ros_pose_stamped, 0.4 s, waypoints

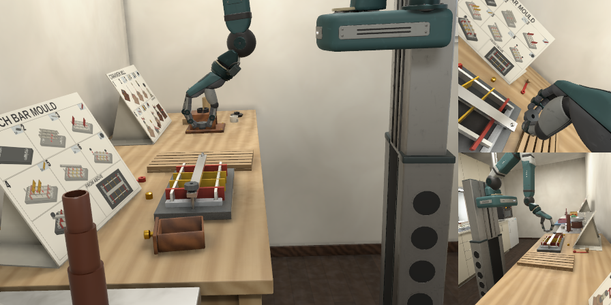R 461 20 161, 1 0 -100, 100 1 1, 24, tips 16 28 124, 24 65 125, 5 67 124. Base. Camera 183 1248 412, 16 -95 -26, -99 -15 -5
pose: {position: {x: 0.4610, y: 0.0197, z: 0.1613}, orientation: {x: 0.702, y: 0.712, z: 0.002, w: 0.003}}
gripper: {position: 0.0237}
thumb: {thumb_x: 0.0161, thumb_y: 0.0275, thumb_z: 0.1239}
index: {index_x: 0.0241, index_y: 0.0652, index_z: 0.1249}
middle: {middle_x: 0.0055, middle_y: 0.0672, middle_z: 0.1245}
base: {forward: 0.0000, left: 0.0000, turn_left: 0.000}

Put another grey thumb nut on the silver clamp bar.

pose: {position: {x: 0.4638, y: 0.0213, z: 0.1127}, orientation: {x: 0.702, y: 0.712, z: 0.002, w: 0.001}}
gripper: {position: 0.0091}
thumb: {thumb_x: 0.0172, thumb_y: 0.0415, thumb_z: 0.1199}
index: {index_x: 0.0231, index_y: 0.0589, index_z: 0.1232}
middle: {middle_x: 0.0054, middle_y: 0.0596, middle_z: 0.1218}
base: {forward: 0.0001, left: 0.0000, turn_left: 0.000}
